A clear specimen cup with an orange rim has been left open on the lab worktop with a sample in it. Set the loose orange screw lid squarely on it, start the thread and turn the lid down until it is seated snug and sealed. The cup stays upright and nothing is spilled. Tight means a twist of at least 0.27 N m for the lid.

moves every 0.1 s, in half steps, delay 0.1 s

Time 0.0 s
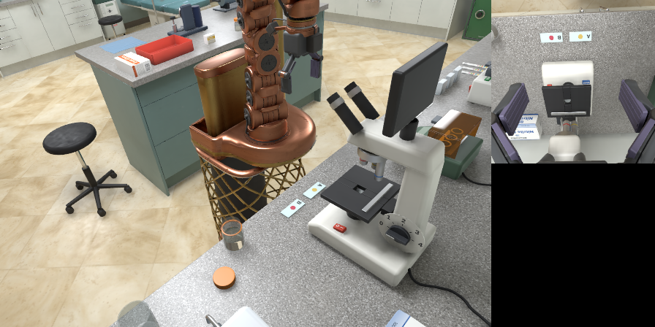C537 R526589439500600500574500567096e509526494

hold
R492508487500492500500
R478522469500478500500
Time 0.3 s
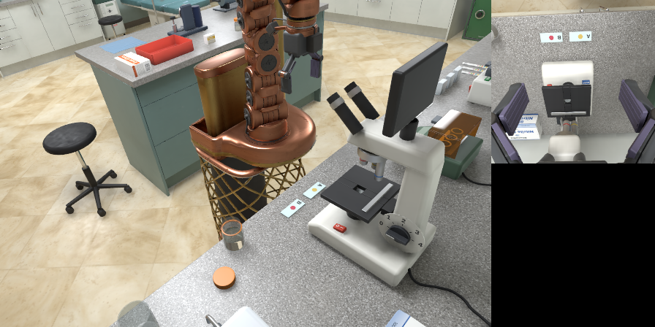C537 R526589438500600500572500569096e508526494

R464536447500468500500
R454546430500464500500
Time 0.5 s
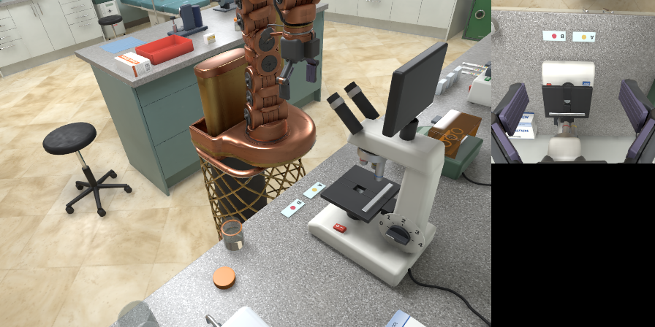C537 R522593433500600500564500577096e506528489

R447552421500466500500
R443554420498466500500
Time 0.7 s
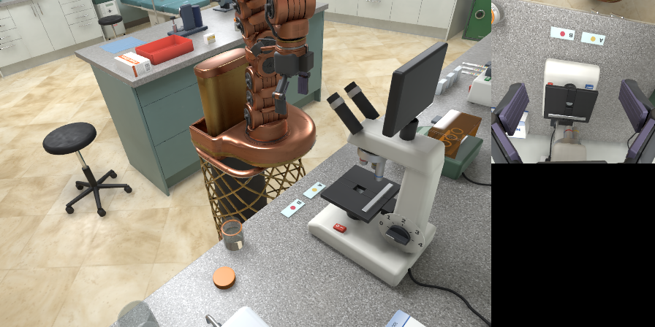C537 R516598425500600501554499584096e502531481

R443554422498466502500
R445556421498464502500
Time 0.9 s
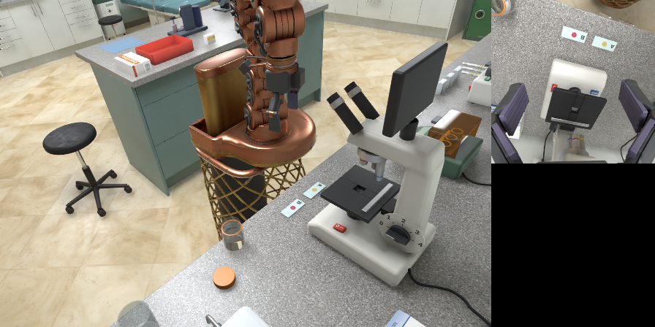C537 R510604417500600501543499590096e499535473

R445556421498464502500
R443556422498466502500
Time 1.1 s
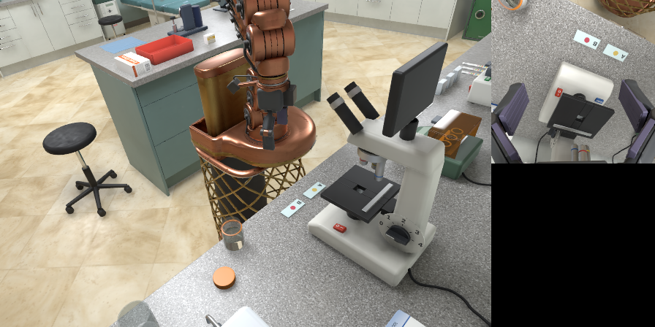C537 R505610408500600501530499595096e497540465

R443558424498466500500
R445560425498466500500
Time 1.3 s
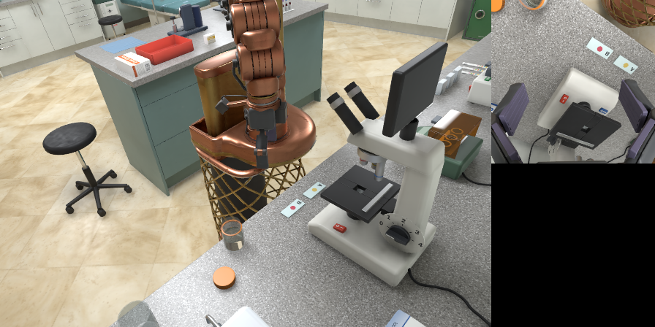C537 R499616400500600501518499598096e495545457

R445560425496466501500
R445562427496466501500
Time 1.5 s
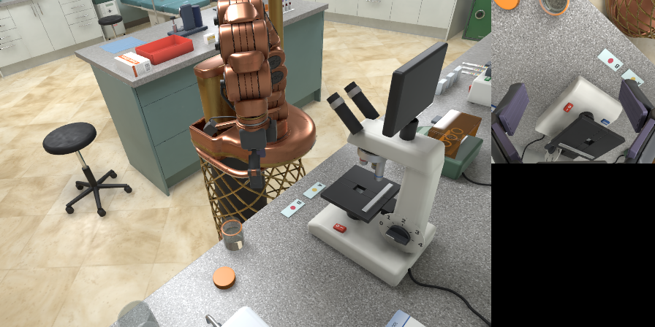C537 R493623392500600501506499600096e493551450

R445564427498466502500
R444566429498466502500
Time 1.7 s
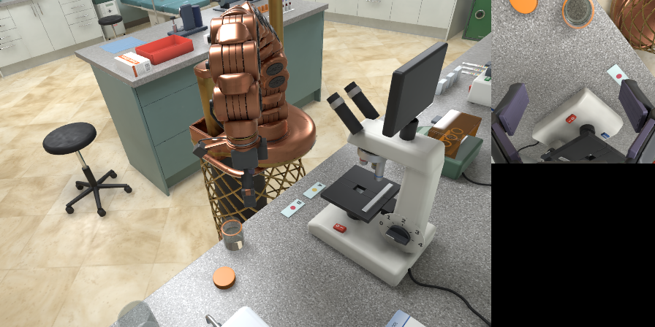C537 R487629385500600501493499600096e492557442

R446568431496464501500
R444572435498464502500
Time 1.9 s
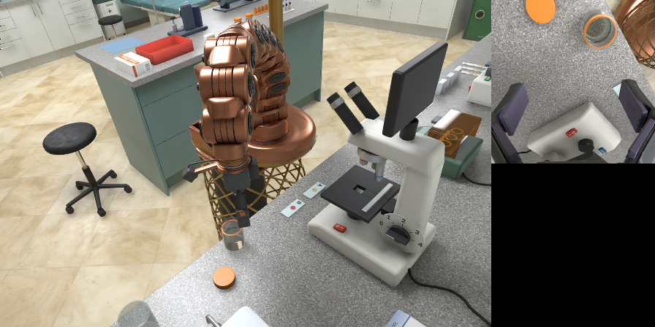C537 R481636378500600501480499598096e491565434

R449572439498466502500
R452570448498466500500
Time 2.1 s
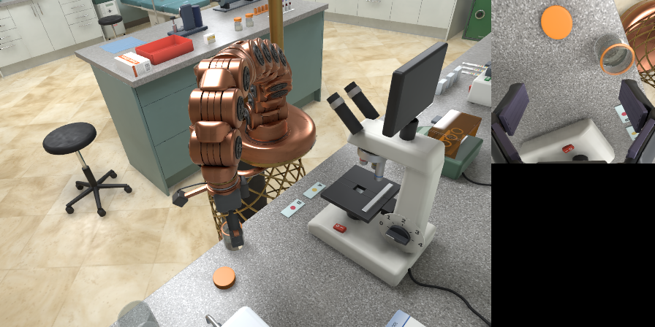C537 R476644371500600501468499595096e491573427

R459562461498466500500
R467554470498466502500
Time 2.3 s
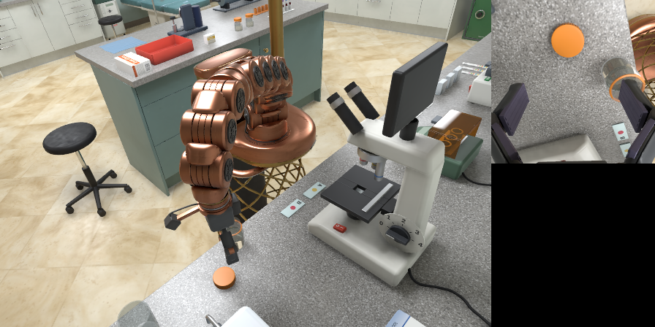C537 R471651367500600501457499590096e489580422

R482536484498474502500
R493516493498488500500
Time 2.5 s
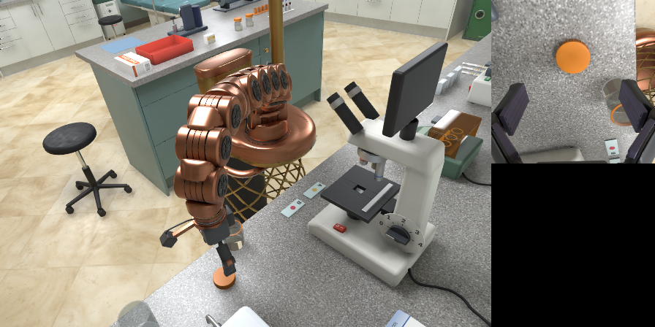C537 R469655365499600501447499585096e488584419

hold
hold
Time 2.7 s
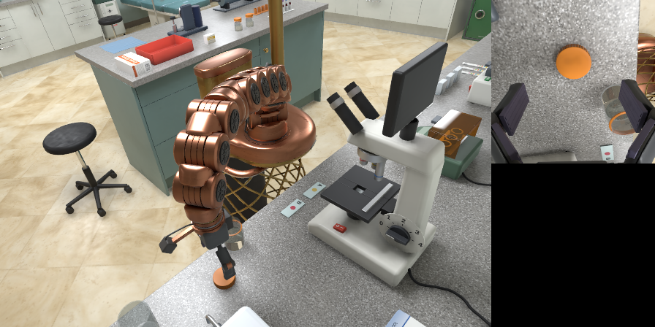C537 R469656365500600500446500584096e487584419

hold
hold
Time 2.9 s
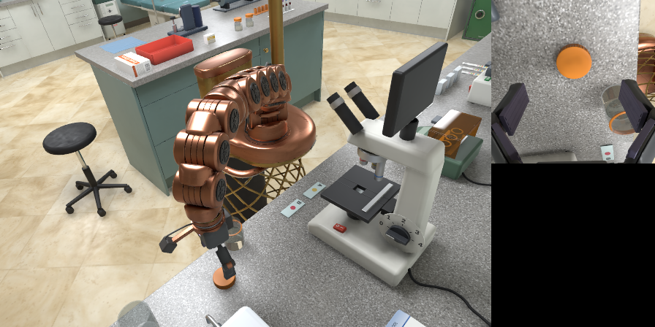C537 R469656365500600500446500584096e487584420

R502524502500500500480
R501552504
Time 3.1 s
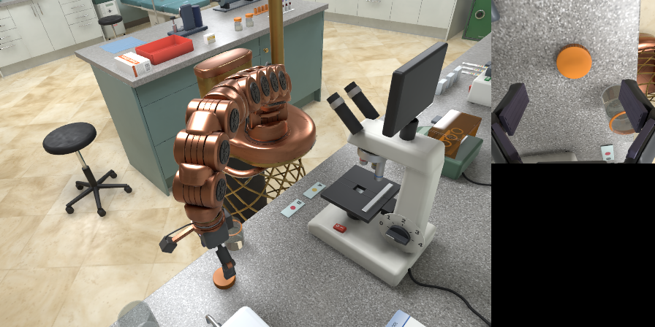C537 R469657365500600500446500584096e487584420

R501568504
R500566504
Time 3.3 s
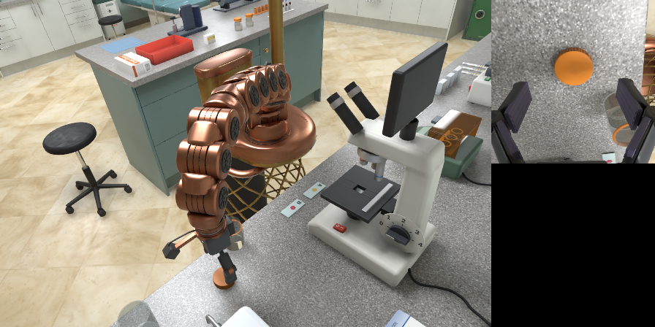C537 R469665365500600501446499584084e486587419

R500552502
R500534502
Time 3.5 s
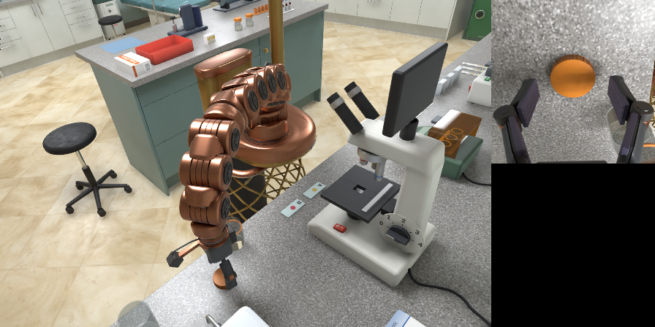C537 R469671365500600501446499584076e485589419

R500516500
hold
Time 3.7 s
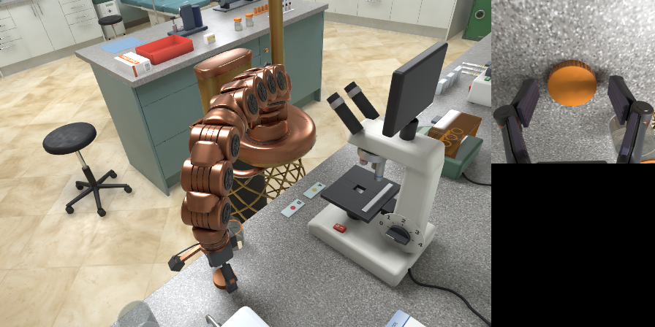C537 R469673365500600500446500584076e485590419

hold
R502500500500500500460
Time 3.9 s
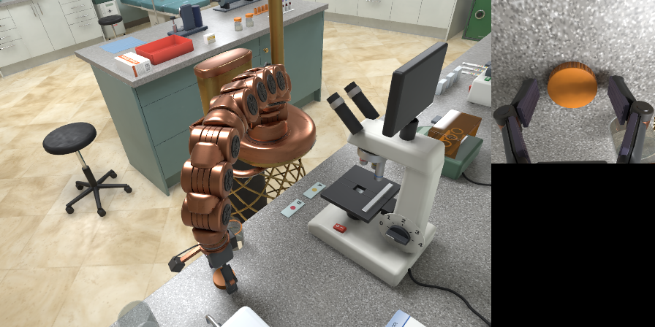C537 R469673365500600500446500584076e485590419

R502500500500500500460
R500500500500500500460
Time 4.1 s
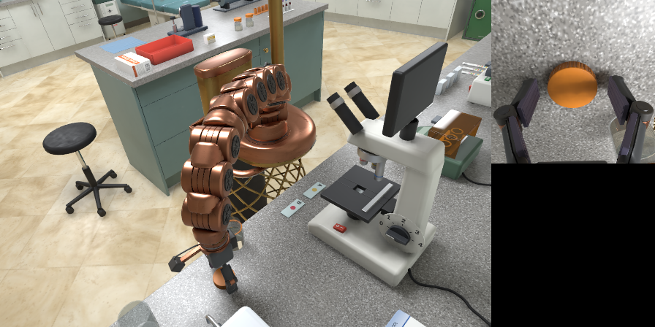C537 R469673365500600500446500584071e485590419

R500500502500500500460
R500500500500500500460
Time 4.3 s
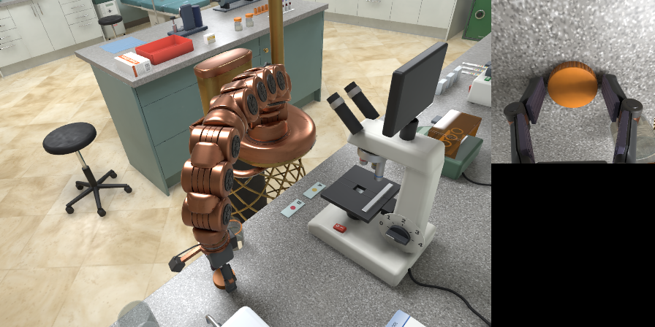C537 R469673365500600500446500584055e485590419

R500500500500500500460
R500500500500500500490
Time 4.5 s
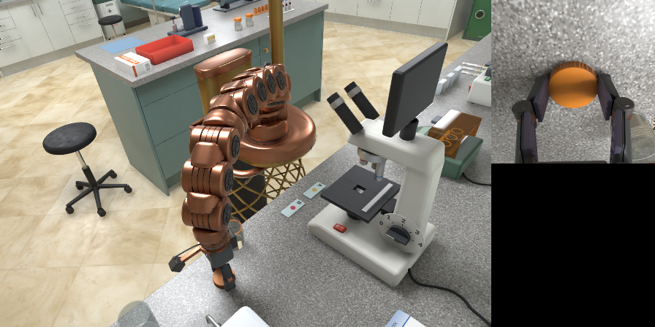C537 R469673365500600500446500584053e485590419

R500500502500500500490
R500500500500500500490
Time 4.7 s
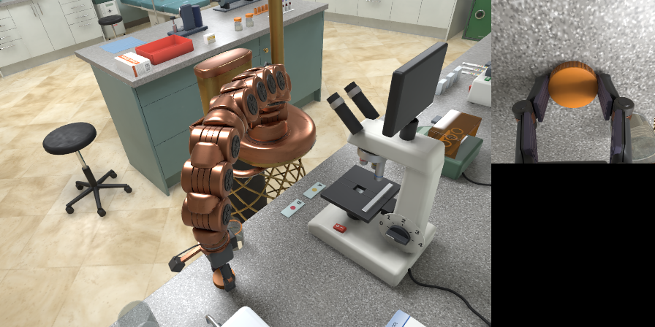C537 R469673365500600500446500584053e485590419

hold
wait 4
R502476500
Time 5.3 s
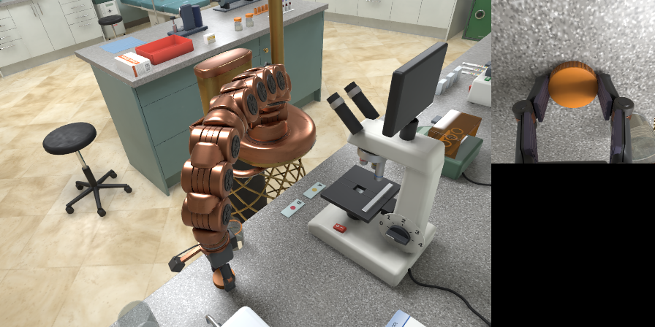C537 R469673365500600500446500584053e485590419

R502450502
R501424504
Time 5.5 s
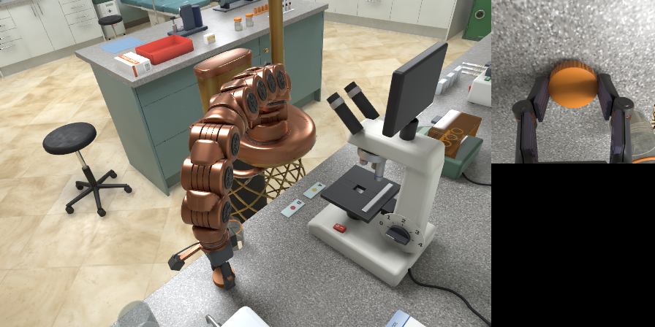C537 R469668366500600500446500584053e485587420

R503414510
R508414529
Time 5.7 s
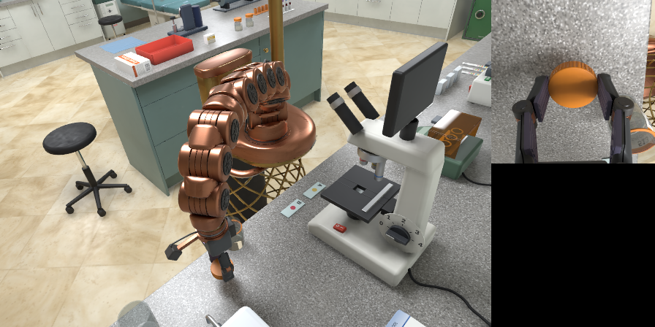C537 R470659366500600500446500584053e486582422

R514426546
R521448561
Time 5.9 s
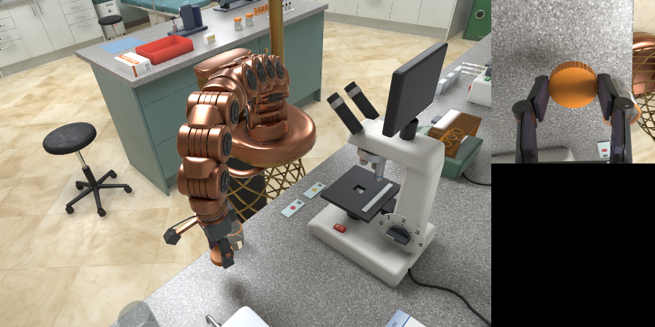C537 R471651371499600499446500584053e486574427

R524472569
R523486573
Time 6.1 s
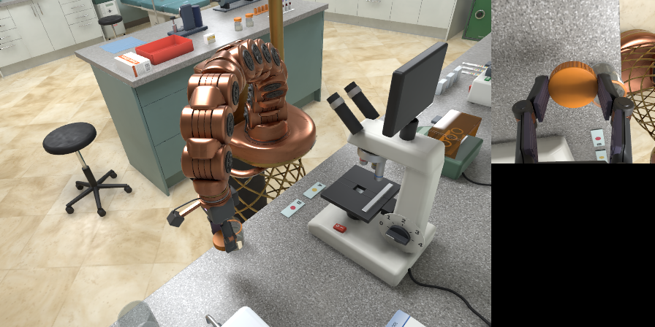C537 R474648378499600499447500585053e484568434

R525492574
R522498569
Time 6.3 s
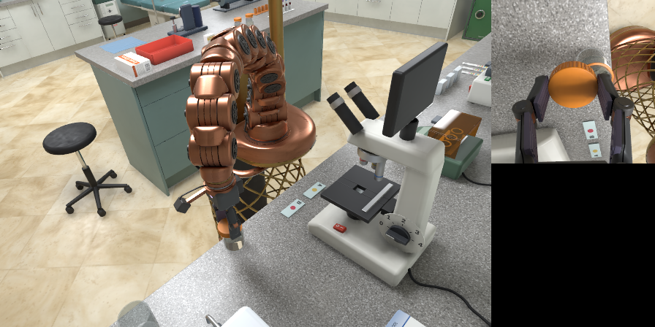C537 R476647386499600499446500584053e483563442

R517500557
R512500534
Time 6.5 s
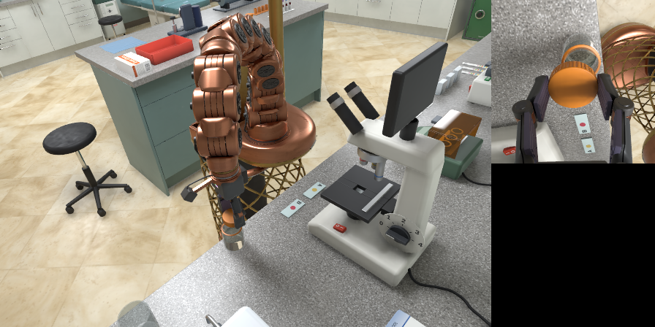C537 R478647392499600499446500584053e482560447

R506502517
hold
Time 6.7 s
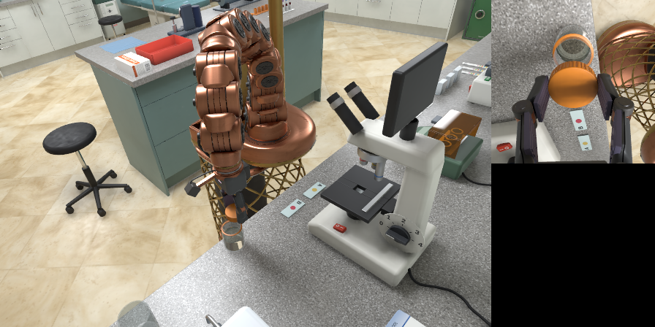C537 R479647394500600500447500584053e481559448

hold
hold
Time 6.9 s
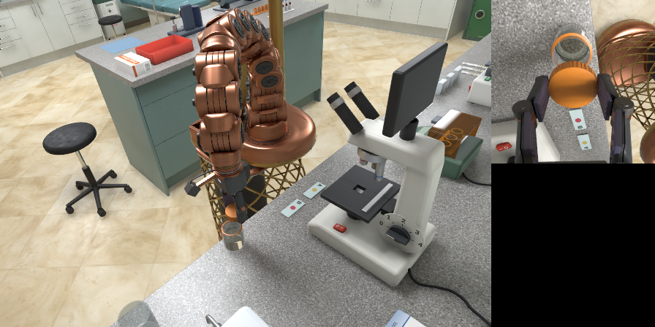C537 R479647394500600500447500585053e481559448

R493506495497500506500
R485512490493500509500
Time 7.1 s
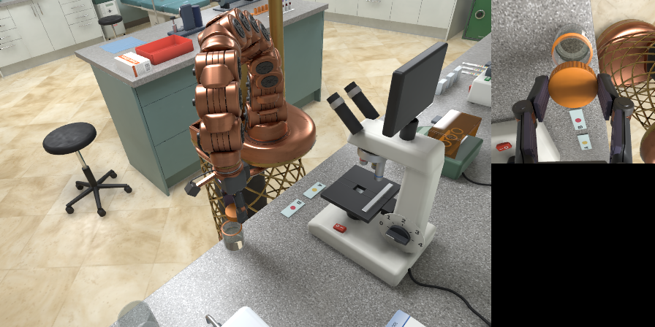C537 R478647394498600500447499585053e482559448

R483516488491498511500
R487516490491500511500
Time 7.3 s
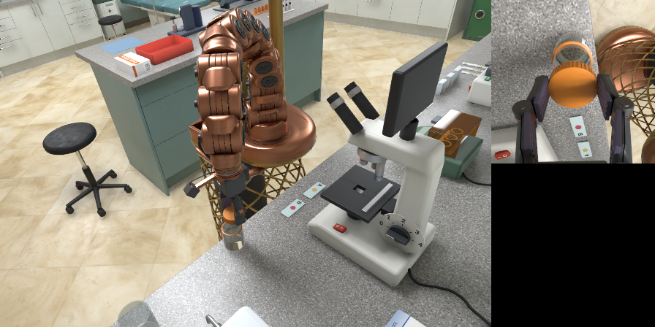C537 R477649392494600496446500584053e482560448

R494516497495500507500
R498514500
